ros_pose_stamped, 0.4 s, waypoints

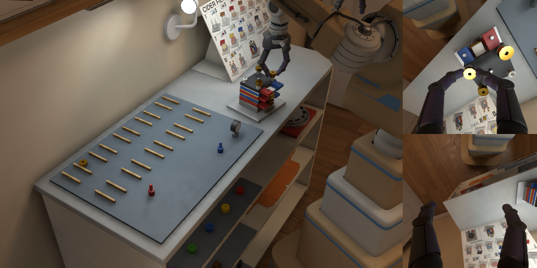R 387 -134 267, 0 0 -100, 0 100 0, 126, tips 0 -74 146, 0 74 147. L 396 172 134, 0 0 -100, 28 96 0, 18, tips 0 17 146, 0 -17 146. Base. Camera -542 1057 871, 66 -42 -62, -54 -84 0
right_pose: {position: {x: 0.3871, y: -0.1342, z: 0.2668}, orientation: {x: 0.000, y: -1.000, z: 0.001, w: 0.001}}
right_gripper: {position: 0.1261}
right_thumb: {thumb_x: 0.0000, thumb_y: -0.0744, thumb_z: 0.1461}
right_index: {index_x: 0.0000, index_y: 0.0737, index_z: 0.1467}
left_pose: {position: {x: 0.3957, y: 0.1716, z: 0.1338}, orientation: {x: 0.139, y: 0.990, z: 0.002, w: 0.001}}
left_gripper: {position: 0.0177}
left_thumb: {thumb_x: 0.0000, thumb_y: 0.0173, thumb_z: 0.1462}
left_index: {index_x: 0.0000, index_y: -0.0170, index_z: 0.1465}
base: {forward: 0.0000, left: 0.0000, turn_left: 0.000}

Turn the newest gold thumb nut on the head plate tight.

right_pose: {position: {x: 0.3868, y: -0.1349, z: 0.2669}, orientation: {x: 0.000, y: -1.000, z: 0.001, w: 0.001}}
left_pose: {position: {x: 0.3960, y: 0.1705, z: 0.1340}, orientation: {x: 0.533, y: 0.846, z: 0.000, w: 0.000}}
left_gripper: {position: 0.0036}
left_thumb: {thumb_x: 0.0000, thumb_y: 0.0046, thumb_z: 0.1415}
left_index: {index_x: 0.0000, index_y: 0.0002, index_z: 0.1398}
base: {forward: 0.0004, left: -0.0006, turn_left: 0.000}
